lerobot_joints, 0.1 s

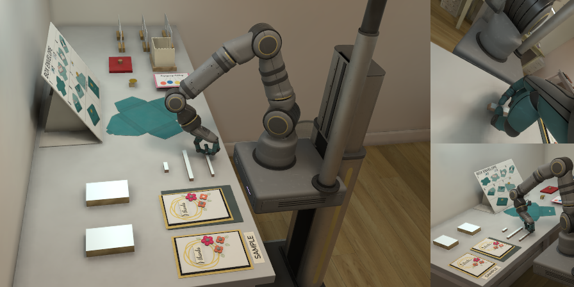R joints 33 14 31 120 8 82 -158, 299 13 11, 0 1 -100, -90 43 0, 0, tips 15 29 91, 16 47 92, 6 37 58. Torso joints 503. Base. Camera 587 1155 900, -22 -79 -58, -97 21 7
{"j1.pos": 33.1, "j2.pos": 13.6, "j3.pos": 31.3, "j4.pos": 120.0, "j5.pos": 8.2, "j6.pos": 82.5, "j7.pos": -158.5, "grip.pos": 1, "thumb_x.pos": 14.5, "thumb_y.pos": 28.7, "thumb_z.pos": 90.7, "index_x.pos": 15.8, "index_y.pos": 46.6, "index_z.pos": 92.3, "middle_x.pos": 5.6, "middle_y.pos": 36.8, "middle_z.pos": 58.4, "t1.pos": 503.3, "forward.pos": 0.0, "left.pos": 0.0, "turn_left.pos": 0.0}

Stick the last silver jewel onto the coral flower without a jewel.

{"j1.pos": 33.1, "j2.pos": 13.6, "j3.pos": 31.3, "j4.pos": 120.0, "j5.pos": 8.2, "j6.pos": 82.4, "j7.pos": -158.5, "grip.pos": 0, "thumb_x.pos": 14.7, "thumb_y.pos": 31.8, "thumb_z.pos": 89.6, "index_x.pos": 16.4, "index_y.pos": 43.8, "index_z.pos": 91.1, "middle_x.pos": 5.6, "middle_y.pos": 36.8, "middle_z.pos": 58.2, "t1.pos": 503.3, "forward.pos": 0.0, "left.pos": 0.0, "turn_left.pos": 0.0}
